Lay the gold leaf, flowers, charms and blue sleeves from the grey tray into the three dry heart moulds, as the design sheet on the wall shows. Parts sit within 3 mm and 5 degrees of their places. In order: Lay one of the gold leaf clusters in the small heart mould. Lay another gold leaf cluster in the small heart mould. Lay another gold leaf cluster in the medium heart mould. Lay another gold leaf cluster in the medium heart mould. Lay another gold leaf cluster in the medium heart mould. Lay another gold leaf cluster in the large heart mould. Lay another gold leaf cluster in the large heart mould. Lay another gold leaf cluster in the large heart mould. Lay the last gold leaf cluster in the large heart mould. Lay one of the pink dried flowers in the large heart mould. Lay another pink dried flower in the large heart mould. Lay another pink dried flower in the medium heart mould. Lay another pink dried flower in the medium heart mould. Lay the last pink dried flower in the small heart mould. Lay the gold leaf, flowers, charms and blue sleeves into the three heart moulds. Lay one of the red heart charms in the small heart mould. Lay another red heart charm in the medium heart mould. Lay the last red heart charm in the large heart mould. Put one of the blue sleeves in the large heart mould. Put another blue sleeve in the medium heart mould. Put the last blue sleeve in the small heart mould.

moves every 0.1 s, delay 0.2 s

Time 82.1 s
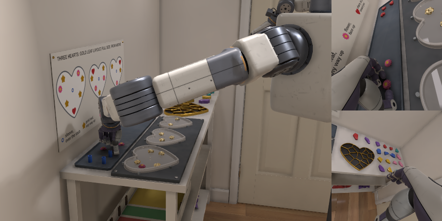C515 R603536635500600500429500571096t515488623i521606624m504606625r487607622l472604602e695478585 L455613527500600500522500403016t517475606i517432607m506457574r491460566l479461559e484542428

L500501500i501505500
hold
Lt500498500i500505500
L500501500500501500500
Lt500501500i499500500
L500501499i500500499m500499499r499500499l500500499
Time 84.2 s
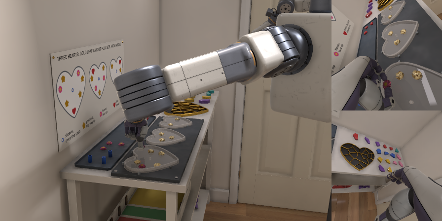C515 R603536635500600500429500571096t515488623i521606624m504606625r487607622l472604602e695478585 L480605513500600500505500400008t518470606i518438608m506456570r490460562l478460557e489533411

L500501500
hold
L501506500
L501511500
L500513500
L500510500
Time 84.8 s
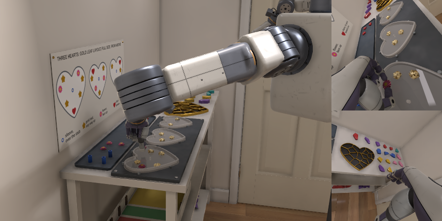C515 R603536635500600500429500571096t515488623i521606624m504606625r487607622l472604602e695478585 L480606513500600500505500400008t518470606i518438608m506456570r490460562l478460557e489534411

L500506500
L500504500
Li500501500
Lt500501500i500499500
Lt500503500i500497500
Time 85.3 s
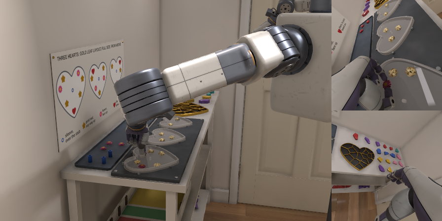C515 R603536635500600500429500571096t515488623i521606624m504606625r487607622l472604602e695478585 L480610513500600500505500400008t518470606i518438608m506456570r490460562l478460557e489535412

hold
hold
L500499500t500499500
L500496500t500499500
L500492500t500502500i499496500m500500501r500500501
